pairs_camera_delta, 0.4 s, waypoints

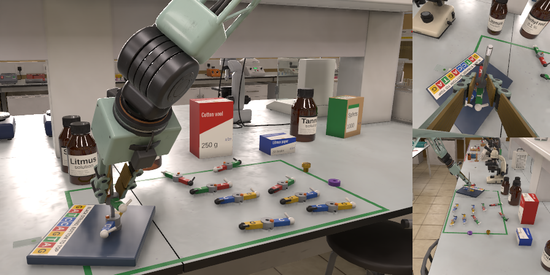R -192 105 761, -37 60 71, 83 -13 54, 29. Base. Camera 1296, 1 -97 -24

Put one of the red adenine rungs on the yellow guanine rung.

position x=+0 y=+28 z=+7 rotation rx=-0.4 ry=-0.2 rz=+0.1 grip=-29 | base forward=+0 left=+0 turn_left=+0.0
